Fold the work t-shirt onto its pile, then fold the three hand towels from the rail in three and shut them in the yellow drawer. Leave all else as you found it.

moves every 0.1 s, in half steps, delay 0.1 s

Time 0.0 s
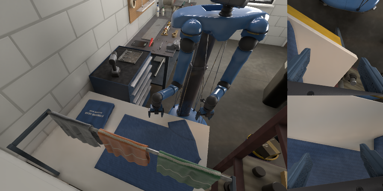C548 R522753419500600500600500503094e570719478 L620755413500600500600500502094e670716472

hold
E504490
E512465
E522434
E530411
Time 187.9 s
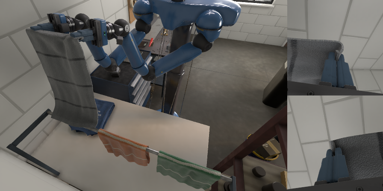C548 R394558386449483416493598484004e441645452 L438558369438483424509402515005e507641423

B472494512
B459490518
B452489521
R514486527 B453489520
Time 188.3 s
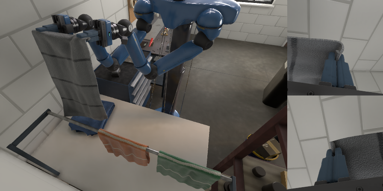C548 R403560389453483414494599485004e449645462 L448560374441483421508401515005e517641436

B462491516
L496502495502498499500 B478495510
hold
hold
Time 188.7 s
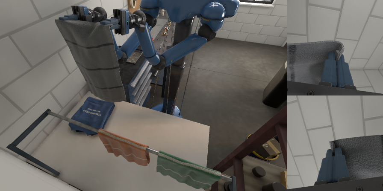C548 R416556404456482412493598483004e455645469 L462556391445482419508402517005e523641446

hold
hold
hold
hold
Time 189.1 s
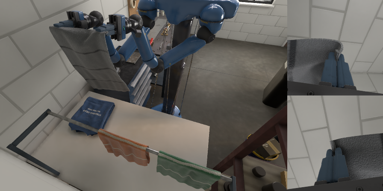C548 R412560395456484412494599485004e454645468 L457560382445484418507401515005e522641445

hold
hold
hold
hold
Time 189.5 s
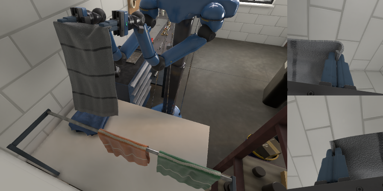C548 R415557401456482412494598483004e455645469 L460557388445483418507402516005e523641446

B500500500
hold
hold
hold
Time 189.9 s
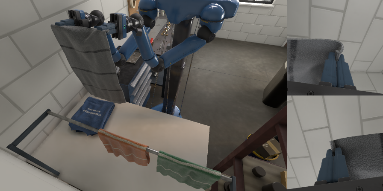C548 R413559397456483412494599484004e455645469 L458559384445483418507401515005e523641446

L503496508
hold
hold
hold
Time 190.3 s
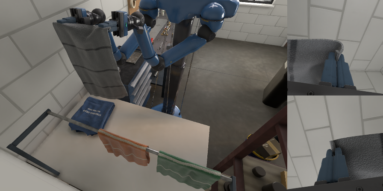C548 R414558400456483412494598484004e455645469 L459558387445483418507402516005e523641446

hold
hold
hold
hold
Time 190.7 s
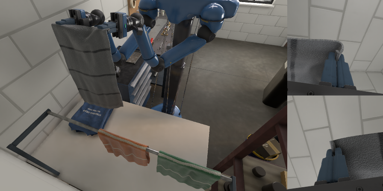C548 R413559399456483412494599484004e455645469 L459558386445483418507401516005e523641446

hold
hold
hold
hold
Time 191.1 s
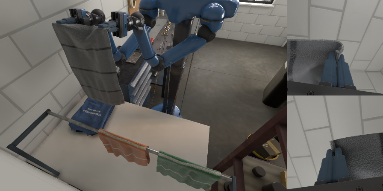C548 R414558399456483412494598484004e455645469 L459558386445483418507401516005e523641446

hold
R502498503
hold
hold
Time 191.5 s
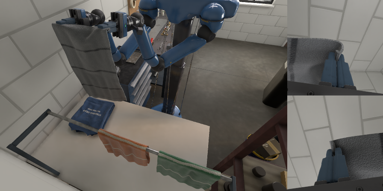C548 R414558399456483412494598484004e455645469 L459558386445483418507401516005e523641446

hold
hold
hold
hold
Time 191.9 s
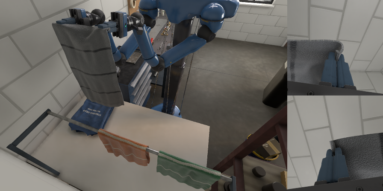C548 R414558399456483412494598484004e455645469 L459558386445483418507401516005e523641446

hold
hold
hold
hold
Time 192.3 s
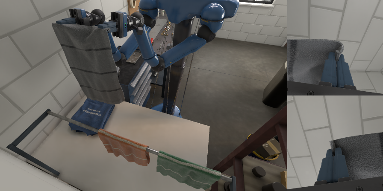C548 R414558399456483412494598484004e455645469 L459558386445483418507401516005e523641446

E500503
E500520
E500546
E500568
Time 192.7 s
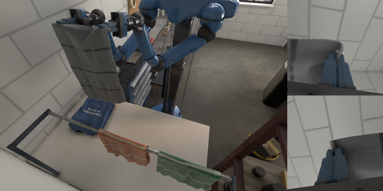C548 R414558399456483412494598484004e455645469 L459558386445483418507401516005e523641446

E500570
E500550
hold
hold
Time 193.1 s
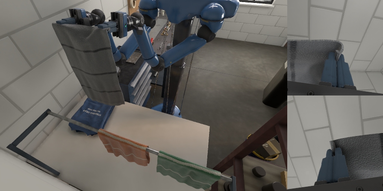C548 R414558399456483412494598484004e455645469 L459558386445483418507401516005e523641446

hold
hold
hold
hold
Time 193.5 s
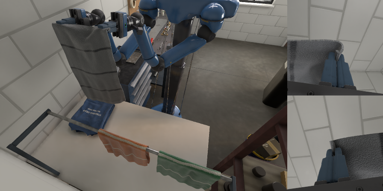C548 R414558399456483412494598484004e455645469 L459558386445483418507401516005e523641446

R501500502 L501502502
R506508505502500499500 L508508504
R512518506 L514518505502500499500
R514530499504500499500 L513532498504500499500
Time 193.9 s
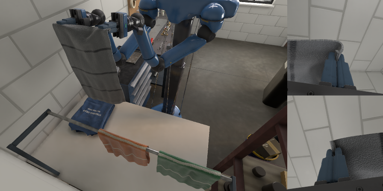C548 R414560400456483412494599484004e456647469 L460560387445483418507401516005e523643446

R516544491508500497500 L513544488506500498500
R515556484508498497500 L513554481508500497500
R515562479509498498500 L513562478509500496500
R515562479510500497500 L513564478509500496500
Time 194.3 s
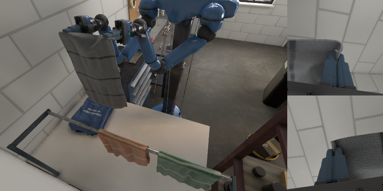C548 R417569398456487411496599488004e459652470 L462569385445487418505401512005e527648446

R514562482509500496500 L513564478509500496500
R514562482508498497500 L515562479509500496500
R514562482508498497500 L514560482508500497500
R517564483509500496500 L513562481508500497500
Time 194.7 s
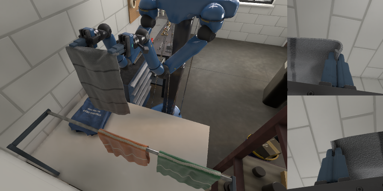C548 R420583394457494410498600494004e465659473 L465583380444495417502400505005e533656444

R517564483509500496500 L513562478508500497500
R514562482509500496500 L513562478509498496500
R513562481510500497500 L515564479509500496500
R514562482509498498500 L513564481509500496500
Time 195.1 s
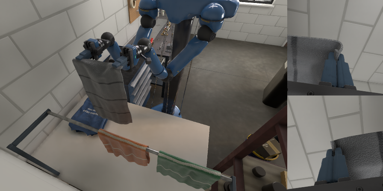C548 R424597390457501410501600501004e471666475 L468597375445501417500400499005e539663444

R514562482508498497500 L513562478509500496500
R516562481509500496500 L512562479508500497500
R517562483509500496500 L513562481506500495500
R515562484508500497500 L515562479508500494500
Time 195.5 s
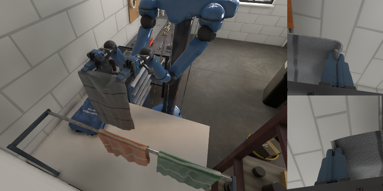C548 R427611385458508410503600507004e476671478 L471611370445508417497400493005e546669444

R514564482508500497500 L515562479509500496500
R514564482509498496500 L515564479508500497500
R514560482509498496500 L513562481508500497500
R513556483508500497500 L511556482508500497500
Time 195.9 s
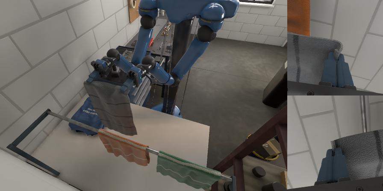C548 R430627381459516410506599514004e481676482 L474627365445515418494401487005e554675444

R512550486506500498500 L510550483508500497500
R512542489506500498500 L509540486505500496500
R508530491505500496500 L507530490505500496500
R504514495 L505516496
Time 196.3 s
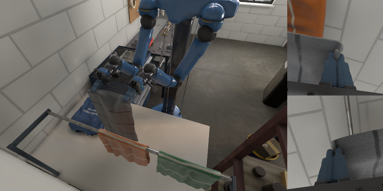C548 R432636378459520411507598518004e484678484 L476636361445519419492402482005e557678444

R500504500
hold
hold
hold
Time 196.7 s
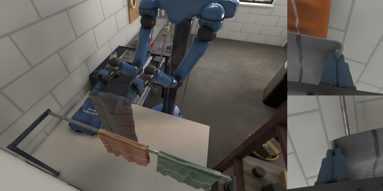C548 R433639377459521411508598519004e484678484 L477639361445521419491402481005e558678445

L500498500
hold
hold
hold
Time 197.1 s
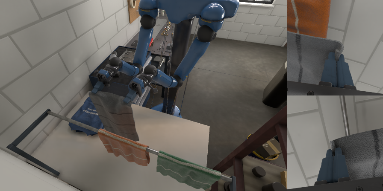C548 R433638377459521411508598519004e484678484 L477638361445521419491402481005e558678444

R501508502503500500500 L500510503
R500520503 L500520503503500500500
R501532504504498499500 L500532503504500499500
R502540506506498498500 L502540503506500498500
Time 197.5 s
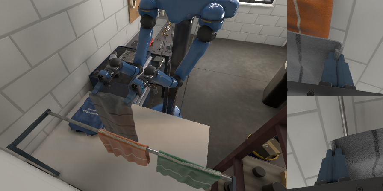C548 R433641377459522411508598520004e485679485 L477641361445521419491402480005e559679445

R502548506508500497500 L502546506508500497500
R503552508509502496500 L503550508509500496500
R506552511509500496500 L504554512509500496500
R506552515512500496500 L506554515509500496500
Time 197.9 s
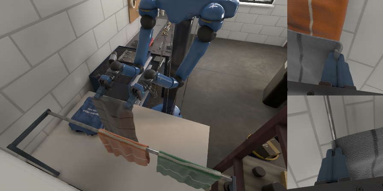C548 R433651379460527413510596525004e486681488 L477651362446527420489404475005e562681447

R507552520512500496500 L509552518510498493500
R509548523511500494500 L509548523511498494500
R510542530509500496500 L511542529511498494500
R513536538509498496500 L513534538510496493500
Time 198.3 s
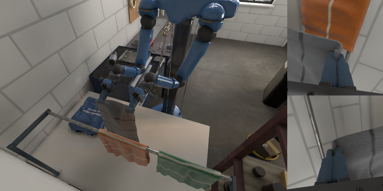C548 R435662383461536415513593533004e488684493 L479663366448535422485406468005e565684451

R516532543509498496500 L515532544508494494500
R518528544509498496500 L516528543508494497500
R516528543509498496500 L516528543509496496500
R516528543509498496500 L516528543508496494500
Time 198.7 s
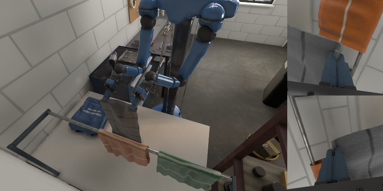C548 R438670392463542417516591539004e491688500 L482670375452541423483409462005e568686456

R515532541510498497500 L515532541510496493500
R514536539512500496500 L514536539511496494500
R514536539511500494500 L514536539511496494500
R514536539511500494500 L516536538511498494500
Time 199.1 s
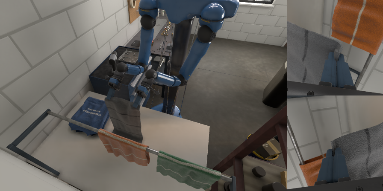C548 R441677401465549420518587546004e495690507 L485677384456549424481413455005e572689460

R516536538514498495500 L514536539512498493500
R516536538514498495500 L514538539512498493500
R514538539512500493500 L514538539512498493500
R514538539514500495500 L516538538512498493500
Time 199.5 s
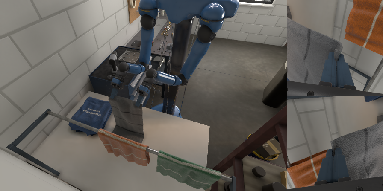C548 R445685409468557425521582554004e498692513 L488685393460557428478418447005e575690464

R513538538514500495500 L516538538512498493500
R514538539514500495500 L514538539512498493500
R516538538514498495500 L513538538512498493500
R514538537514498495500 L513538538512498493500
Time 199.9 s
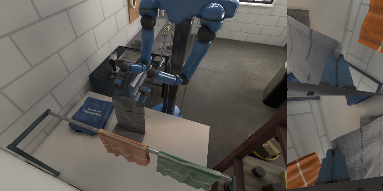C548 R448694418470566431524575561004e501693519 L491694401464565433475424440005e579691467

R513538538514500495500 L514538537515498494500
R514538539514500495500 L516540538515498494500
R516540538515500494500 L514540539514498492500
R516538538515500494500 L514538539514498492500
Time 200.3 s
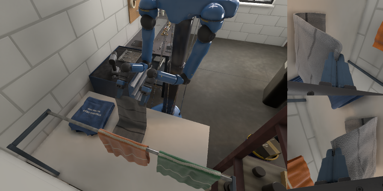C548 R451703427474574438527567569004e505694526 L495704411469574440472433431005e583692469

R514538539515498494500 L513538538514498492500
R513538538514498492500 L514540537514498492500
R513540538514500492500 L514540537515498494500
R514540537515500494500 L514540539515498494500
